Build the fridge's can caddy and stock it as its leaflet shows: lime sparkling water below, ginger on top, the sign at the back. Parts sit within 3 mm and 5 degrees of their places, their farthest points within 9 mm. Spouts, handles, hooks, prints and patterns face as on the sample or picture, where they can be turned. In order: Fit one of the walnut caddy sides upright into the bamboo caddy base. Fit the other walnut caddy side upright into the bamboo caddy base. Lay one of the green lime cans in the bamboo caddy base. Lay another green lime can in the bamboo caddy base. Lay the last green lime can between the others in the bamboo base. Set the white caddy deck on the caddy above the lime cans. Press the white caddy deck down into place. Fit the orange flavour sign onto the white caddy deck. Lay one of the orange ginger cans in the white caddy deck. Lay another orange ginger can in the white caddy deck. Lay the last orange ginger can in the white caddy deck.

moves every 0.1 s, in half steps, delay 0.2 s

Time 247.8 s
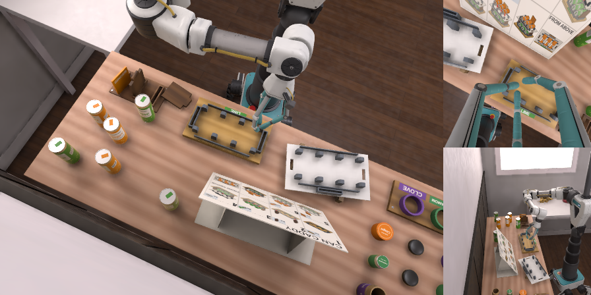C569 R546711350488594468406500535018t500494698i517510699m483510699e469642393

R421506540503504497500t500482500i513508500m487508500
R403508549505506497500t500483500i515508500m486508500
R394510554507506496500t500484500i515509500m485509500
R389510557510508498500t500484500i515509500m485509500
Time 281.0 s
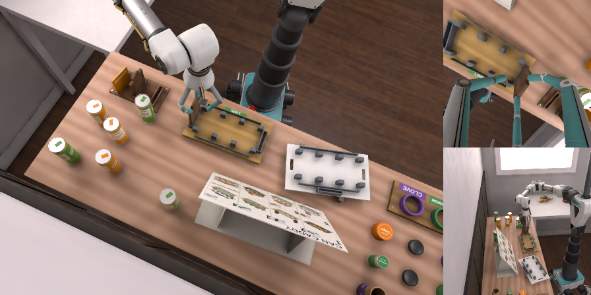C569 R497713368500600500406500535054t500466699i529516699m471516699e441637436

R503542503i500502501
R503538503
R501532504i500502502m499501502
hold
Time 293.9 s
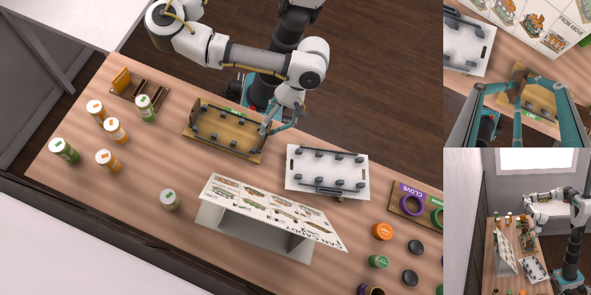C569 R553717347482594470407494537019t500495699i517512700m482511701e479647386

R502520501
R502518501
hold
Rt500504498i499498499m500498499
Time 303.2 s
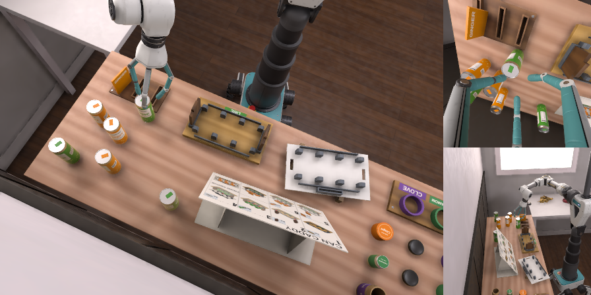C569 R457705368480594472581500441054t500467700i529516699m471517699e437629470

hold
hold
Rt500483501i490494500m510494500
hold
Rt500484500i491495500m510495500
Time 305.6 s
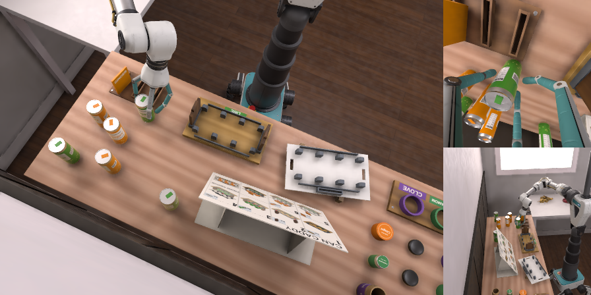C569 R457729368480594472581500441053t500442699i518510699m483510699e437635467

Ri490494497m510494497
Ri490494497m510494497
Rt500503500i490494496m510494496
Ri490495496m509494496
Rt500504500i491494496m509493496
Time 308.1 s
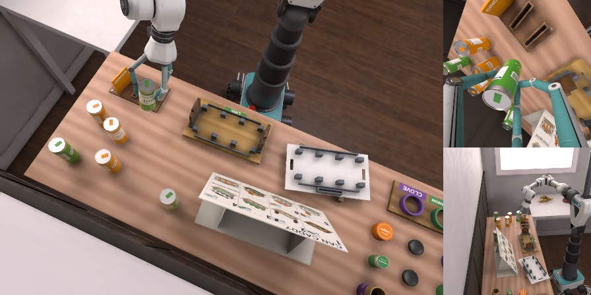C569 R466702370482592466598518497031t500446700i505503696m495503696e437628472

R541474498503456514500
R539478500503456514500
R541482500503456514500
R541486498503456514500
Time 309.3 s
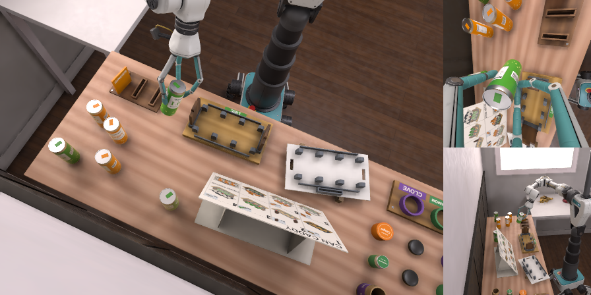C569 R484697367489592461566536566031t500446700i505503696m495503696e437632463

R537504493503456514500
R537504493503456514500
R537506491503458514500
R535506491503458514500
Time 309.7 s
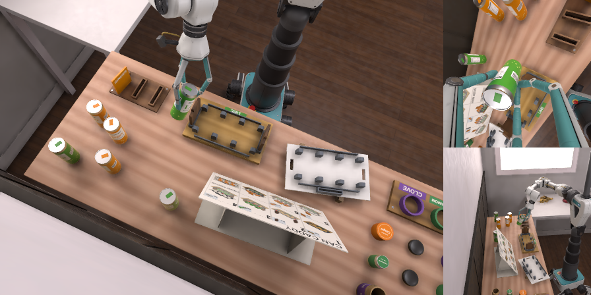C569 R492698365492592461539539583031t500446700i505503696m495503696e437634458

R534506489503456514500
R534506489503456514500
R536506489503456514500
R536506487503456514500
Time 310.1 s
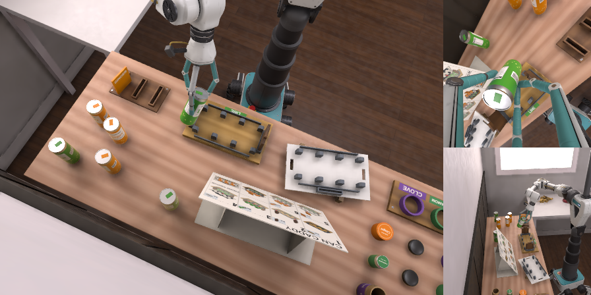C569 R497700364495592462516539591031t500446700i505503696m495503696e438637452

R536504487503456514500
R536504487503456514500
R536504487503456514500
R535504485503456514500e507506469
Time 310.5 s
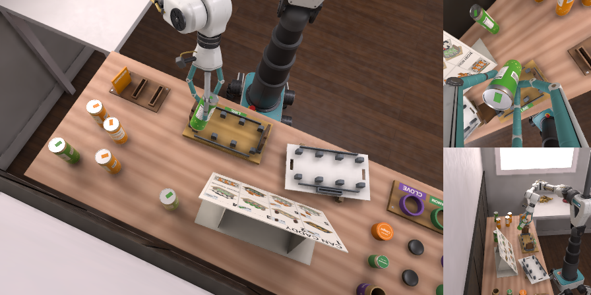C569 R503702361498593463485536592031t500446700i505503696m495503696e439640446

R535504483503456514500e507504469
R537504482503456514500
R537504482503456514500
R539504482503456514500
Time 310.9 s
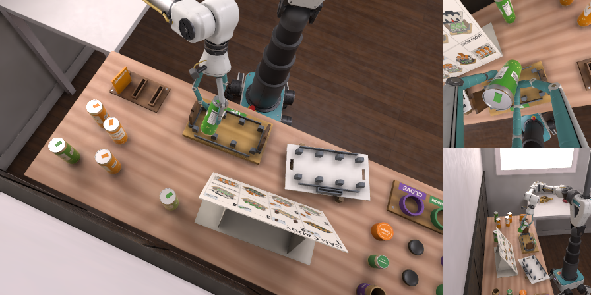C569 R508703358499594465462532587031t500446700i505503696m495503696e441641438

R538504480503456512500
R538504480503458512500
R538506480503458512500
R544506479503456514500
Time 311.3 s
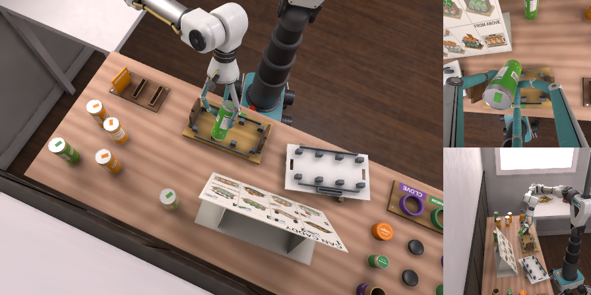C569 R514705355501595468438526574031t500446700i505503696m495503696e444644430

R549510475503458514500
R558520475503462512500
R558530475501468510500
R546534484500480506500
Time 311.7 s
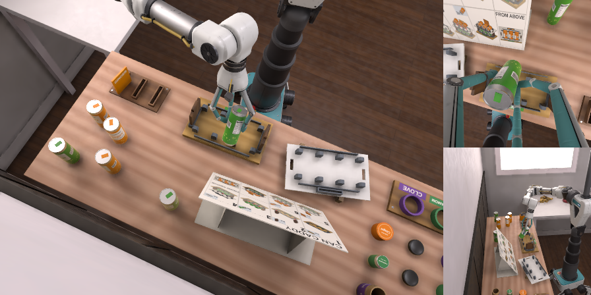C569 R522707351501596471419518556031t500446700i505503696m495503696e449646420

R527534491499490502500
R512522499500496500500
hold
hold
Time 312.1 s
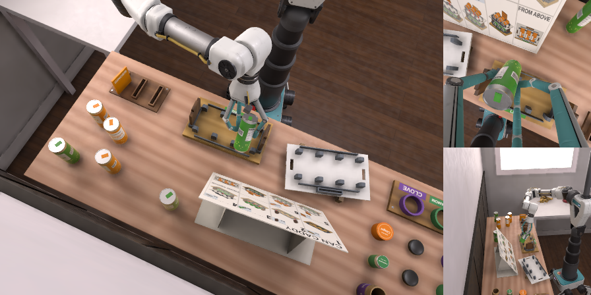C569 R529713348501596471412515546031t500446700i505503696m495503696e453649415

hold
hold
hold
R507510504500502498500
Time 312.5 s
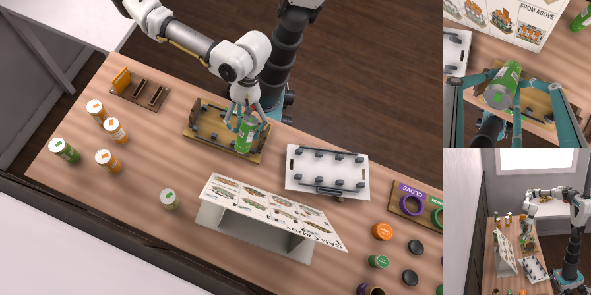C569 R529714348502596472412515545031t500446700i505503696m495503696e453650415

R510524508500504498500
R511536510500506498500e501512506
R511538512e498512509
R512538514501500498500
R511534520503496495500
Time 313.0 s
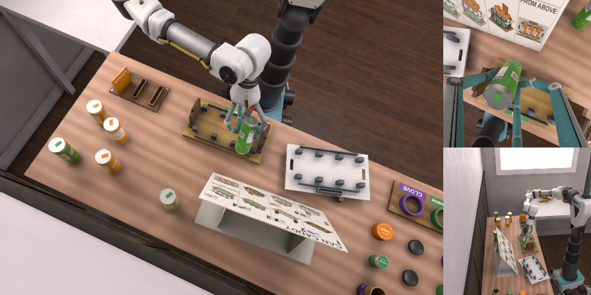C569 R530719348502596472413516548031t500446700i505503696m495503696e453652415

R511530528510492489500
R513526534515488484500
R513526536518486483500
R514526532521484486500
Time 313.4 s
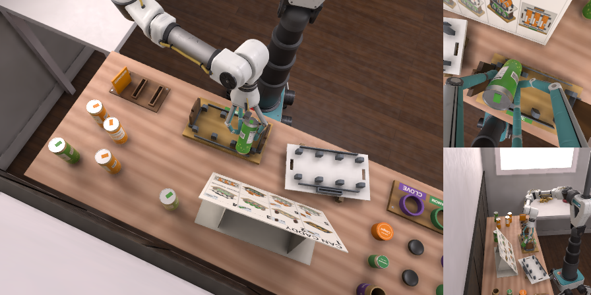C569 R532726352506597475413517546031t500446700i505503696m495503696e452654418

R512522524518486491500
R510516514515490494500
R499506488507494496500
R490498468
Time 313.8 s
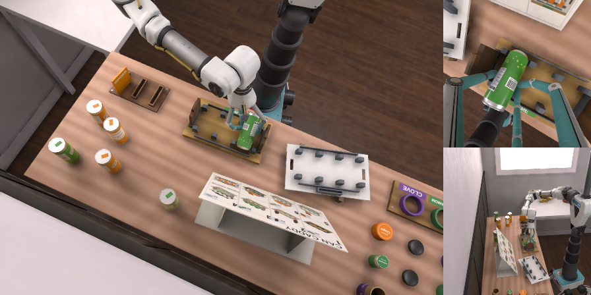C569 R534730358515598487410519540031t500446700i504503695m495503696e452656419

R489502466506496499500
R495510481510494498500
R501520496512490499500
R503522503512490499500
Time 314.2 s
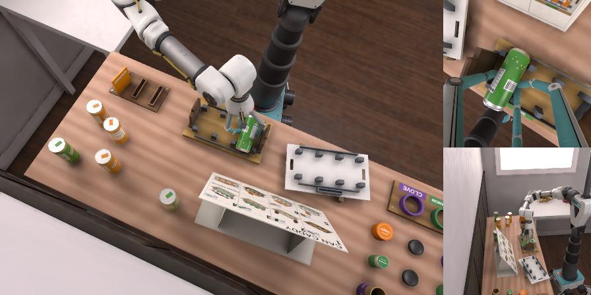C569 R533732354517598492410519538031t500446700i504503695m495503696e454657417

R506516507
R506506509
hold
Rt500505499
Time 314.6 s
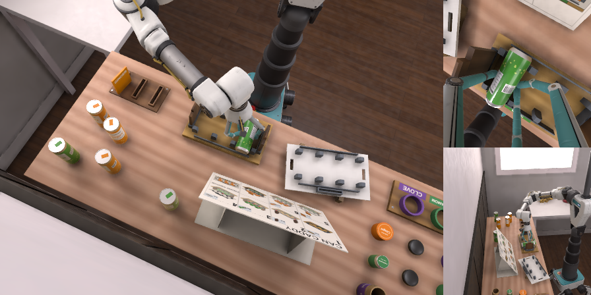C569 R533735354518598499408517535030t500446700i503503695m494503696e455658415

Rt500506499m507494497
Rt500507499
Rt500510500
Rt500504500i506503501m492506503
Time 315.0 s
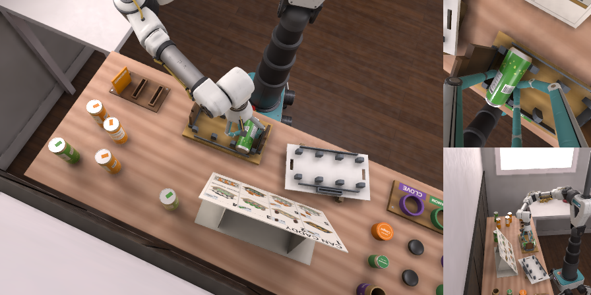C569 R533735355518598499408517535031t500445699i503502695m494502697e455658416

Rt500501500i505503499
Rt500498500m492505502
Rt500495500i506501499m493504501
Rt500493500i508503501
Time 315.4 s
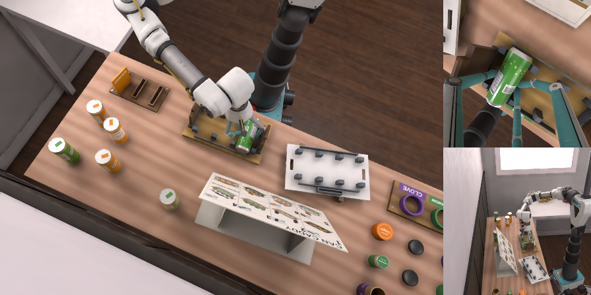C569 R533735355518598499408517535041t500445699i508505695m487508699e455658416

Rt500497500i509505503
Rt500501500i505504503
Rm497501500
Rt500502500
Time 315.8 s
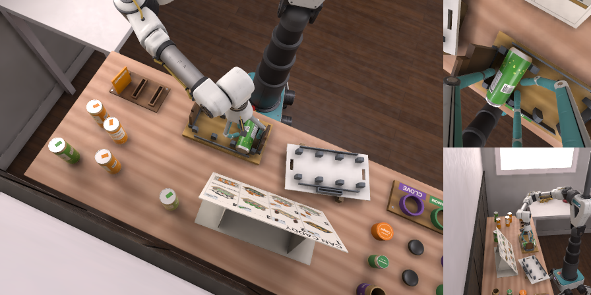C569 R533735355518598499408517535053t500440699i517510697m483510700e455658416

Rm496500500
hold
Rm496499501
hold
Rm497498502
hold
R500490502m498497501
R500480502
R500466502m498498499
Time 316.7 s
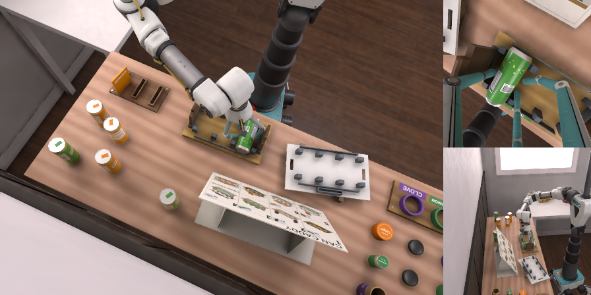C569 R533735355518598499408517535053t500442699i517510698m483510700e455658416

R500456500m500501499
R495448497500504500500i500500501m501502499
R489446490500508500500m501502500
R482452484500518498500i500500501m501501500
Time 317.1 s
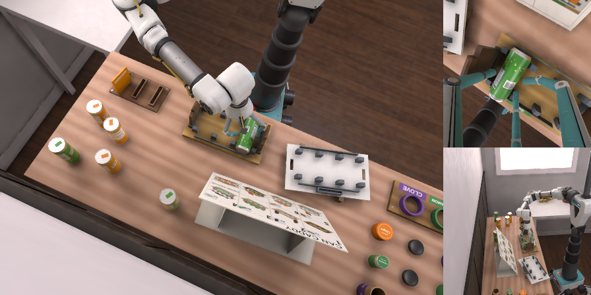C569 R533729355518598499408517535053t500442699i517510698m482509699e454656416

R474464480501528496500i500500501
R472476480500536494500
R473482482500540494500
R478488485500544494500
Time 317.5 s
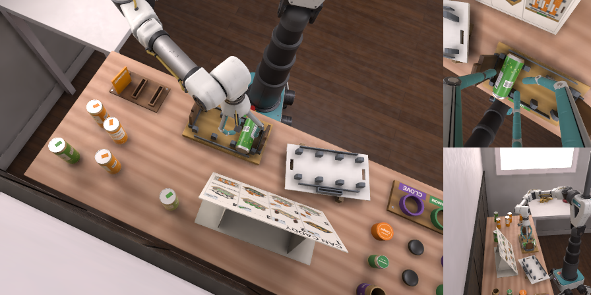C569 R529722351520598496415519548053t500442699i518510699m482510700e452653417

R482490484500546494500
R482492486500546492500
R484492485500546492500
R482492486500546492500e485490524
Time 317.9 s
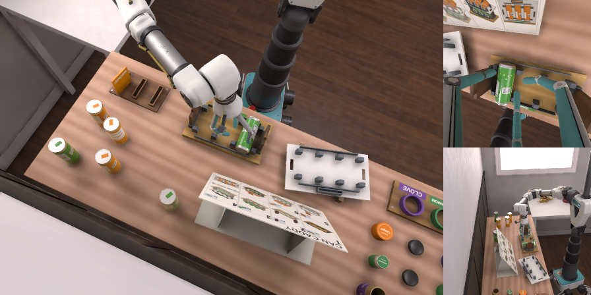C569 R525720348522597491431522569053t500442699i517510699m482510699e450652421

R484492485498546492500
R484492485499546494500
R485490483500546494500
R485490483500546492500
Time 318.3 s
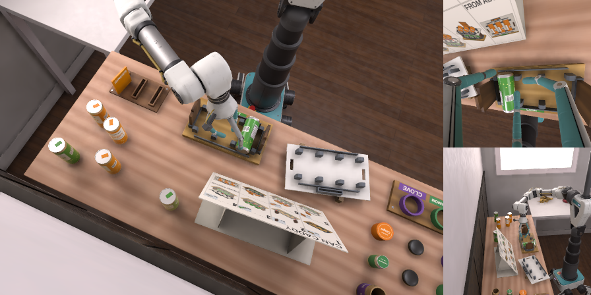C569 R521719345524596484454525585053t500442699i517510699m482510699e448651425

R487492483500546492500
R487492483500546492500
R487492481500546492500
R486490479500546494500
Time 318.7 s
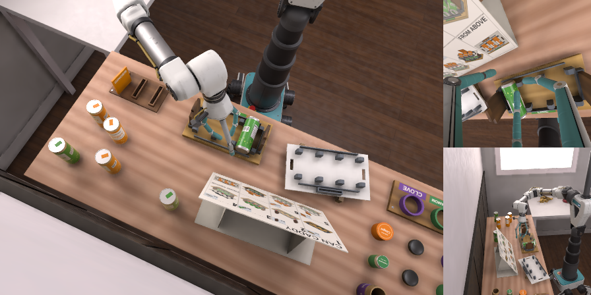C569 R519718341523595478481526595053t500442699i517510699m482510699e447651427

R487490481500546494500
R487490481499544494500
R488492478498546492500
R488490478498546492500
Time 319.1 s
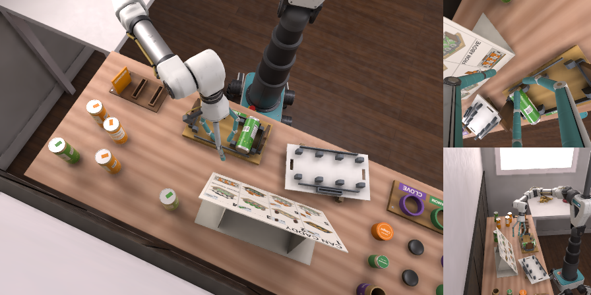C569 R515717336520594471512527596053t500442699i517510699m482510699e447651427

R488490476500546492500
R488490476500546492500
R487490474500546494500
R487490474500546494500
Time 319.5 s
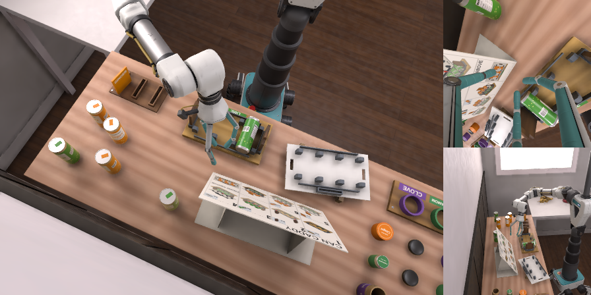C569 R513715332516593467537525590053t500442699i517510699m482510699e447651427

R487488472500546494500
R487488472500546492500
R487488472498546492500
R487490472498546492500
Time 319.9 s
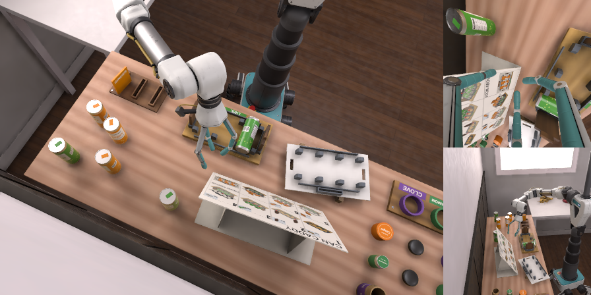C569 R510714327511592464561523576053t500442699i517510699m482510699e448652424

R487490472500546494500e508496482
R486490470500546494500
R486488468500546494500
R484488469500546492500
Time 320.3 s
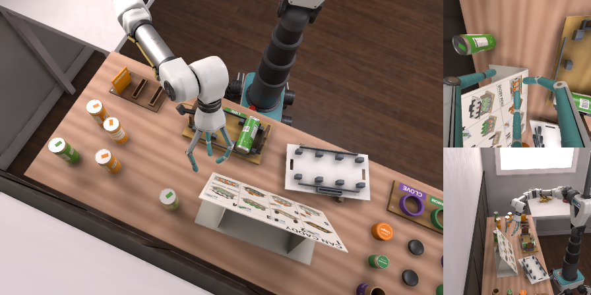C569 R506713321505592461581520556053t500442699i517510699m482510699e450652421

R484488469500546492500
R482490469498546492500
R484490469499546494500
R483488467500546494500
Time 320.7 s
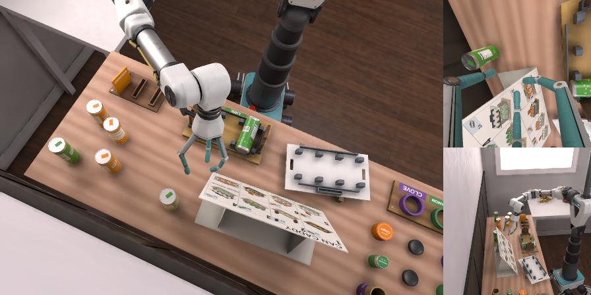C569 R503711316498592461594515531053t500442699i517510699m482510699e453652416

R482488468500546494500
R481488466500546492500
R480488468498546492500
R479488466499546494500
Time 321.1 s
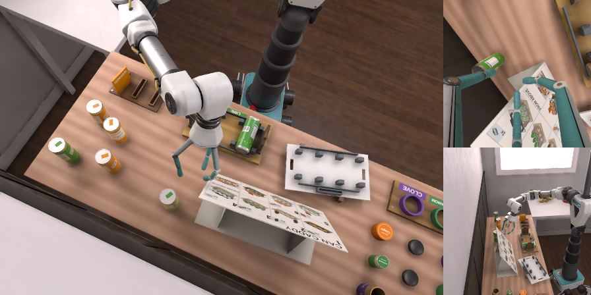C569 R498709309491592463600510500053t500442699i517510699m482510699e456652411

R477488467500546494500
R477488467500546494500
R477488465500546492500
R474486463500544494500
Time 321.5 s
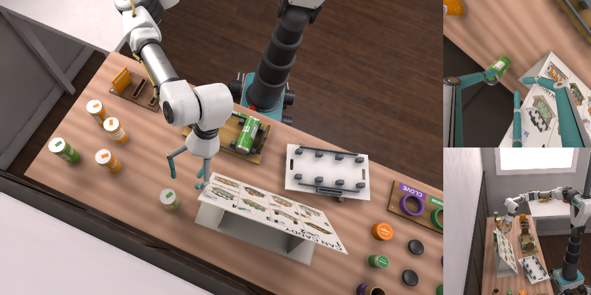C569 R494708304486593466597506476053t500442699i517510699m483509699e460652405

R472486462499544494500
R465486459499542494500
R461484458499538494500
R464486462499526496500
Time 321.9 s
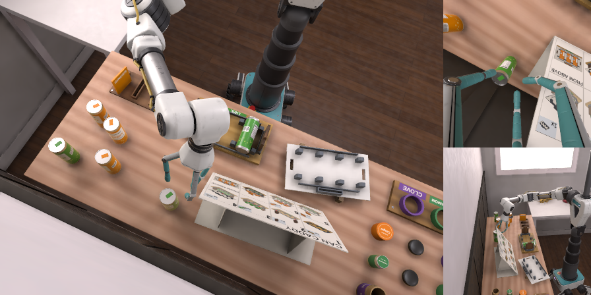C569 R488706297481594470587502451053t500442699i517510699m483510699e465651399

R469488469500516498500
R483490482
hold
R500496500
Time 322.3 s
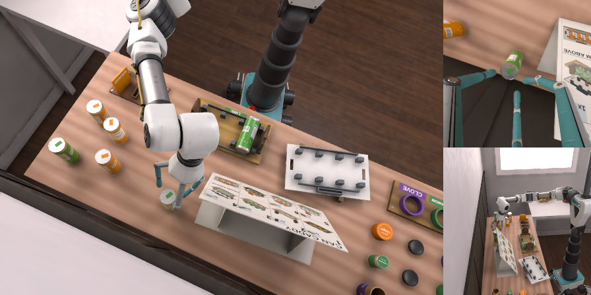C569 R482705291480594473581500441053t500442699i517510699m483510699e469649395

hold
hold
R500516502
R499536504
R497562505
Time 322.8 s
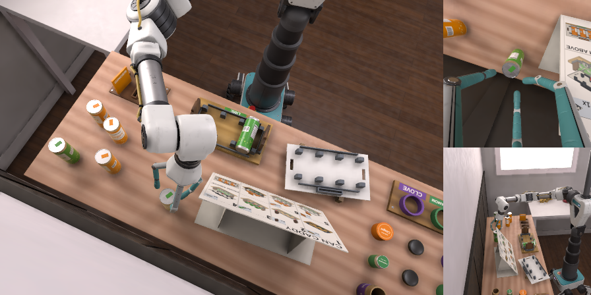C569 R482705291480594473581500441053t500442699i517510699m483510699e469649395

R499576504
R501586504
R503586503
R502572501
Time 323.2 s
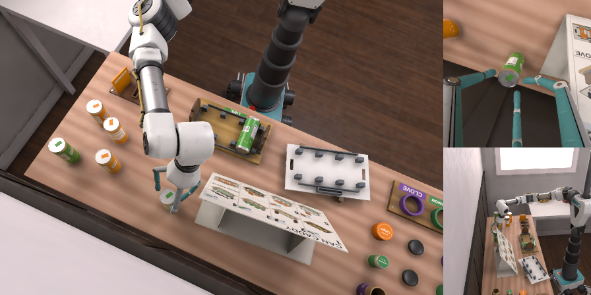C569 R481720291480594473580500441053t500442699i517510699m483510699e469654396

R502552501
R502528501
hold
hold
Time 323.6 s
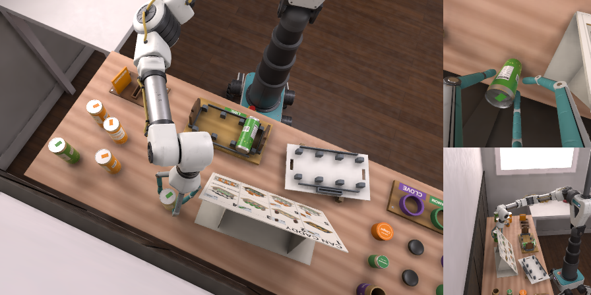C569 R481729291480594473581500441053t500442699i517510699m483510699e470659397

hold
hold
hold
R501498504
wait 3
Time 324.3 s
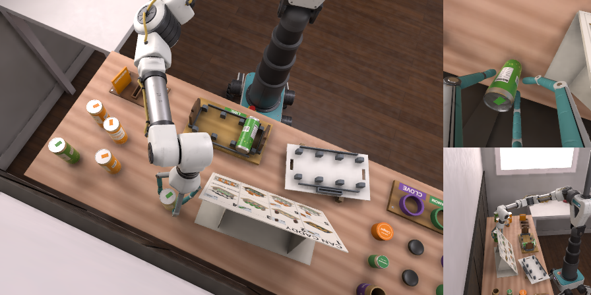C569 R481729291480594473581500441053t500442699i517510699m483510699e470659397

Rt500507500i496497501m504498501
Ri490494497m510495497
Ri490494497m510495497
Rt500502500i490495496m510494496
Rt500502500i490495496m509494496
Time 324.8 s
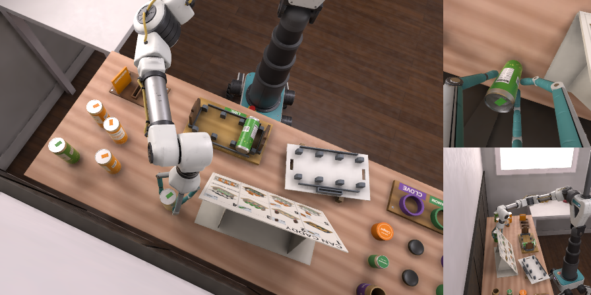C569 R481729291480594473581500441037t500447699i509505697m491506698e470659397

Rt500504500i491494496m509493496
Rt500506500i492493496m508493496
Rt500509500i492492496m508493496
Rt500511500m508493496
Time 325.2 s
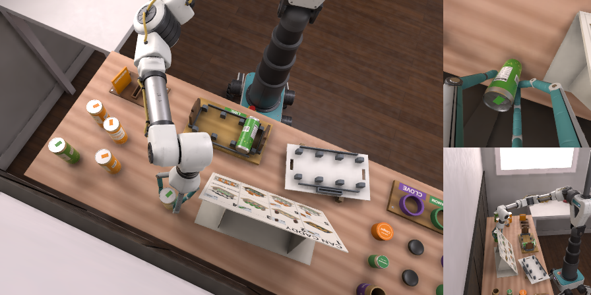C569 R481729291480594473581500441032t500446700i505503696m495503696e470659397

Rt500512500
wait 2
R503480503
R505464505500498500500
R510454514500490502500
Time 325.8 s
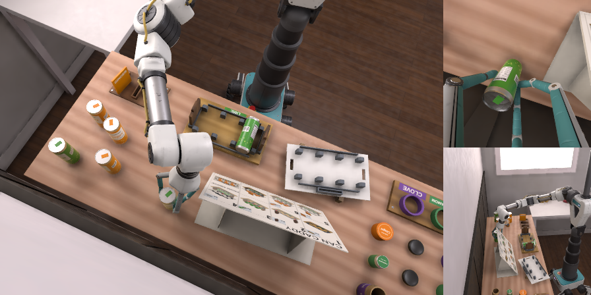C569 R481729291480594473581500441031t500446700i505503696m495503696e470659397

R515456527503482505500
R519464534506474507500
R519474536508468508500
R519482536508464508500
